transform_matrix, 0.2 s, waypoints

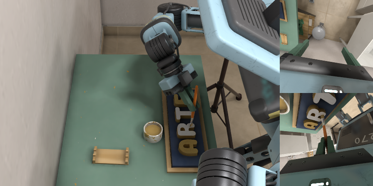R 326 -12 133, -51 51 -69, -72 -70 2, 9. L 395 478 330, 0 0 -100, 0 100 0, 110. Base. Camera 525 749 1016, -3 -68 -73, -100 2 2
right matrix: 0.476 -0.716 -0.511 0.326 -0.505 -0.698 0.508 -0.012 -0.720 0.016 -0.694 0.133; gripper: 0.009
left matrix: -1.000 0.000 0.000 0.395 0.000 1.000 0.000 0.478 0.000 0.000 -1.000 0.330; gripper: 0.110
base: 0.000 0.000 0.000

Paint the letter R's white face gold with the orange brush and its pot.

right matrix: 0.479 -0.717 -0.507 0.328 -0.505 -0.697 0.509 -0.011 -0.718 0.012 -0.696 0.132; gripper: 0.000
left matrix: -1.000 0.000 0.000 0.395 0.000 1.000 0.000 0.477 0.000 0.000 -1.000 0.330
